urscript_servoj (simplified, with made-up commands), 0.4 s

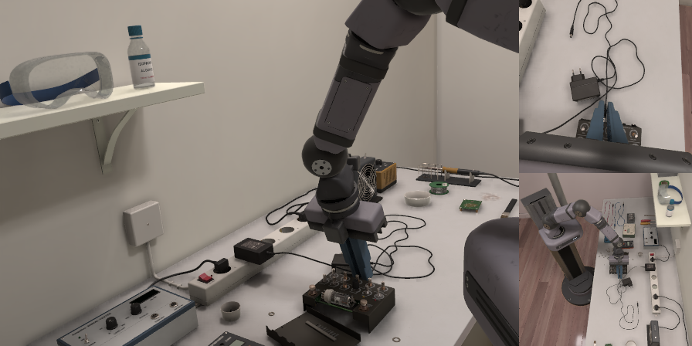R joints -39 54 94 -41 33 111, 493 222 711, 30 -22 -93, -60 -80 0, 7. Torso joints 744. Camera -329 332 1161, 96 7 -28, 4 -99 -10
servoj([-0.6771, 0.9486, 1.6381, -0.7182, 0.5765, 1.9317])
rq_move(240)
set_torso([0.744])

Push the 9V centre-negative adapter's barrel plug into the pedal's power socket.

servoj([-0.7810, 0.9739, 1.6671, -0.9987, 0.6721, 2.2768])
rq_move(254)
